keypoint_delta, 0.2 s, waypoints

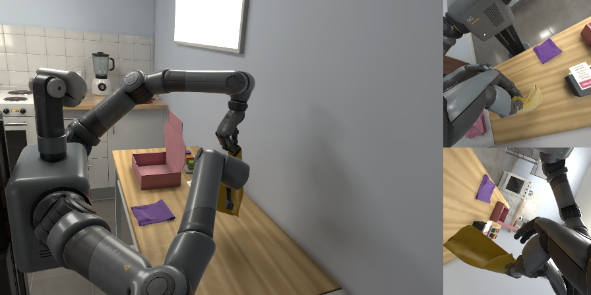R 36 382 921, 41 32 85, -90 0 43, 60, tips 17 9 123, 27 84 125, 6 85 125, -16 85 121. L 70 341 1035, 39 87 30, 69 -49 53, 0, tips 17 -42 123, 24 -55 124, 6 -52 125, -13 -48 121. Base. Camera 1478, 3 32 95, 100 -9 0

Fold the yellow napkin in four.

R500500500504500498496500502t500500500i500500500m500499500r500499500 L500500500t504472486i499517492m500511494r500500500 B500500500
